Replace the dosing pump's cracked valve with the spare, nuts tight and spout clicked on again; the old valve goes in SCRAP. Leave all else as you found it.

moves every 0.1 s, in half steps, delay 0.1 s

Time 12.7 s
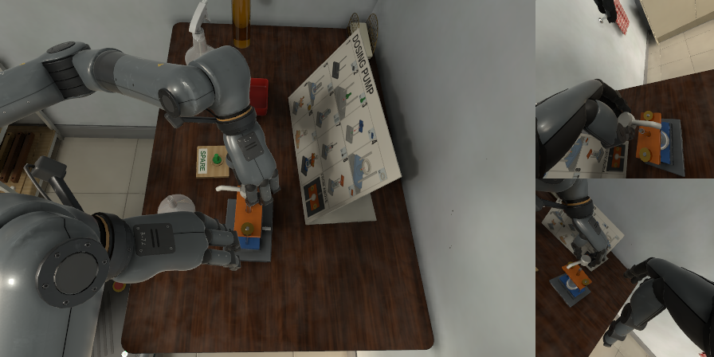C563 R478616283500600501596500527096t517487622i529606623m506607625r482607621e450600192 L497647318500600501447499585025t516473623i525432625m506431625r486439621e412631376

L499506498t507467486e496496505
L486514487t506469487i498521492
L471528475t506470489i498520493m500513496
L457548462t505471490
L445562453t505472490i498519494m500512496
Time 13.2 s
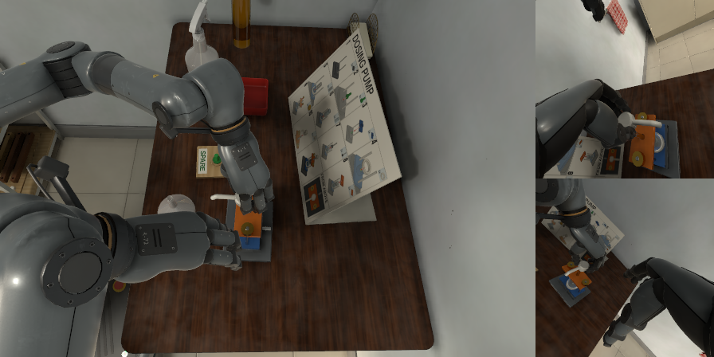C563 R478616283500600501596500527096t517487622i529606623m506607625r482607621e450600192 L492653313500600501447499585025t517473623i525432625m506432625r486439621e409634378

L439570446
L436570444t504472490m500511496
L436570444t503473491
L436572444
L444580451
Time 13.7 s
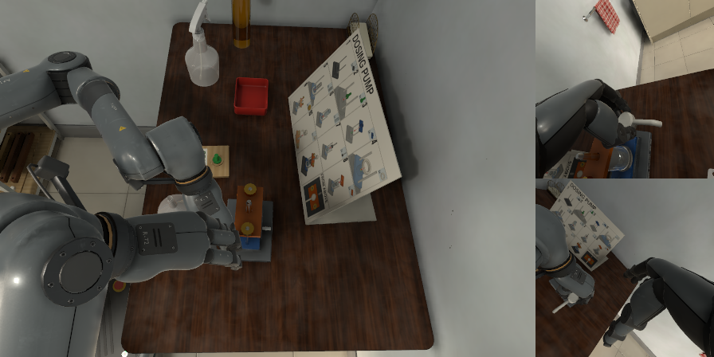C563 R478616283500600501596500527096t517487622i529606623m506607625r482607621e450600192 L475672298500600500447500585025t517474623i525433625m506432625r486439621e402645382

L453590459
L468600474
L482604487
L494594497
L497576499
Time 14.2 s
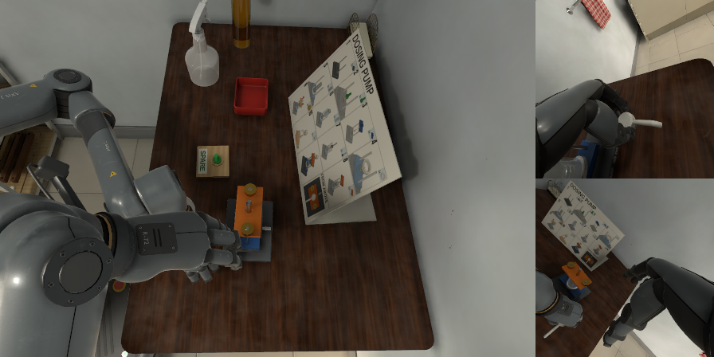C563 R478616283500600501596500527096t517487622i529606623m506607625r482607621e450600192 L467699292500600499447501585025t517474623i525433625m506432625r486439621e396657380

L498554501
L498536501502500499500t503480494i499513496m500508497
L501518502t501493499i500505499m500503499
Lt500501500i500499500m500499500r500499500
L501514502i500498500m500498500r500498500
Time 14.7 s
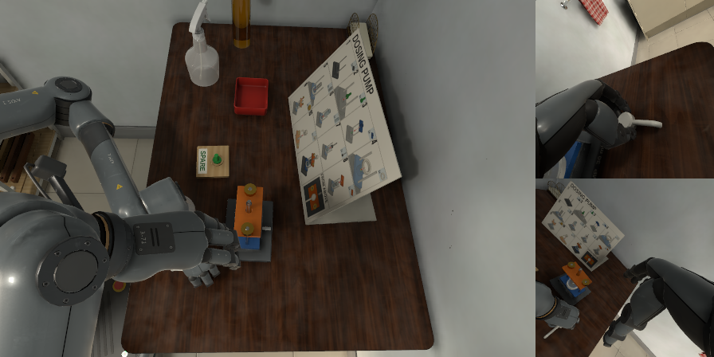C563 R478616283500600501596500527096t517487622i529606623m506607625r482607621e450600192 L467704292501600500447501585028t517476624i525432625m506431625r486439621e394660379

Lt500501500i500498500m500498500r500497500
Lt500502500i500498500m500497500r500497500
Lt500506500i501495500m500495500r499492500
Lt500510500i501490500m500490500r499484500
Lt500511500i501489500m500490500r499484500
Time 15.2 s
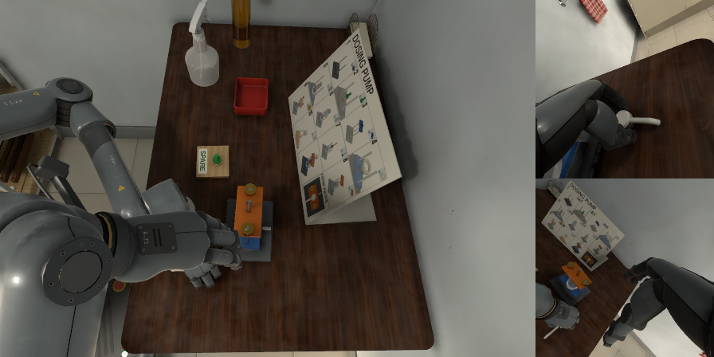C563 R478616283500600501596500527096t517487622i529606623m506607625r482607621e450600192 L467705292500600500447500585039t517481624i526426625m506425625r485430621e394661379

L500500500r499488500
Lt500504500
Lt500501500i500499500
L500496500
L500478500
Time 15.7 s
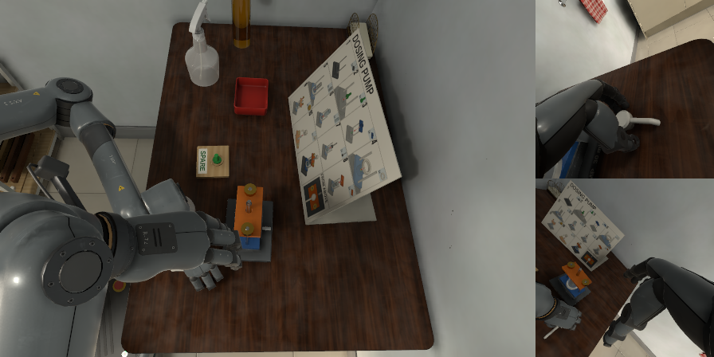C563 R478616283500600501596500527096t517487622i529606623m506607625r482607621e450600192 L467705292500600500447500585054t517488624i527419625m506418625r484418621e394661379

L500456500t500496500i500503500m500503500r500503500
L500430500500498500500i500502500m500501500r500505500e514466509
L502410499t501487498i500507499m500504499
L506400503498498501500t500499500i500501500m500501500
L511400512498498501500t500490499i500506499m500504499
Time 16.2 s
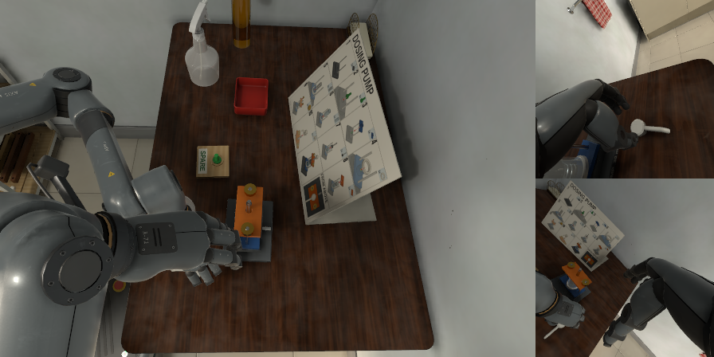C563 R478616283500600501596500527096t517487622i529606623m506607625r482607621e450599192 L468686292500600499446501584041t518480623i526424624m506421624r485423621e398652381

L525408530500496500500t499504501i500499500m500502500
L538420545
L548432558498498501500
L554440566498498501500
L556446570
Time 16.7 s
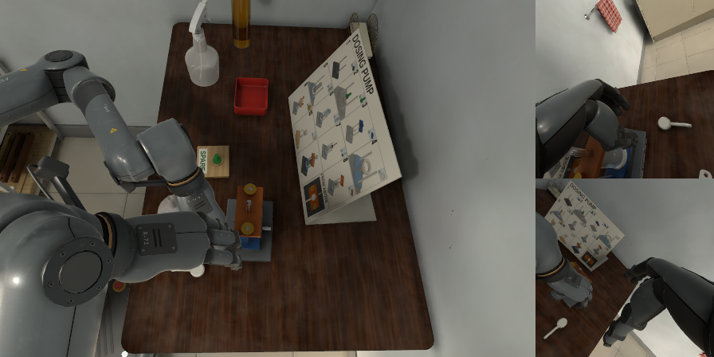C563 R478616283500600501596500527096t517487622i529606623m506607625r482607621e450599192 L478666305500600499444501583044t516483624i526423624m506423624r485423621e401642383

L555446568500498500500
L555446568500496500500
L554450566
L550466564500498500500
L547486557500498500500
